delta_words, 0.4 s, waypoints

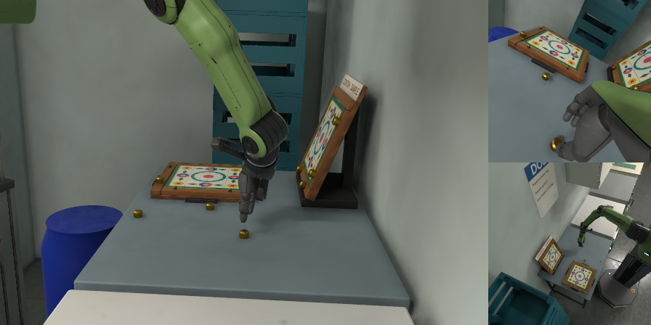R 14 385 976, -12 99 1, 10 0 99, 33, tips 15 23 124, 24 71 126, 6 71 126, -10 40 66. Base. Camera 1283, 1 27 96, 100 -3 0

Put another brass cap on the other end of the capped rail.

R down 42 near 3 tipnear 1 cw 8 tipright 7 close 1t500501500i500500500m500500500r500500500 B500500500
